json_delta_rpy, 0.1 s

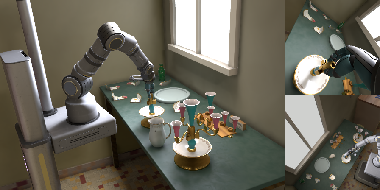R 462 86 166, -1 -1 -100, 70 71 -2, 22, tips 12 20 104, 20 54 106, 5 56 105. Base. Camera -256 -1151 761, 44 81 -38, 86 -50 -7

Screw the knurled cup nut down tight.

{"arm": {"position": {"x": 0.4, "y": -0.5, "z": 0.2}, "rotation": {"roll": 0.3, "pitch": -0.1, "yaw": 11.6}, "grip": 0.38, "thumb": {"thumb_x": 0.0, "thumb_y": 1.2, "thumb_z": 0.0}}}
